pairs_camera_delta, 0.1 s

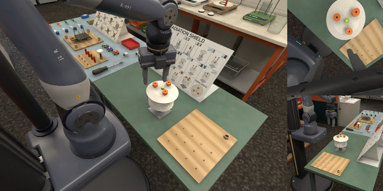R 41 -58 561, -1 69 73, 98 -15 16, 60. Base. Camera 644, 2 -69 -72

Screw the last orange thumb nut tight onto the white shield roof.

done
